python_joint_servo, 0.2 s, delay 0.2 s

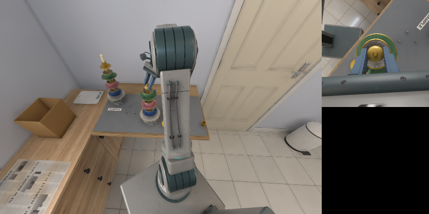R joints 17 20 -10 94 27 87 45, 492 -103 1142, -9 49 -87, 98 19 1, 29. Torso joints 543. Base. Head -31 48. Camera -8 109 1554, 58 -35 -74, -52 -86 0
arm.servo_j([0.303, 0.345, -0.175, 1.637, 0.466, 1.515, 0.793])
arm.gripper.move(0.029)
torso.move(0.543)
base.move(0.000, 0.000, 0.000)
head.move(-0.541, 0.831)

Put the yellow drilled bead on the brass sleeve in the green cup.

arm.servo_j([0.303, 0.348, -0.175, 1.638, 0.467, 1.513, 0.792])
arm.gripper.move(0.044)
head.move(-0.539, 0.831)
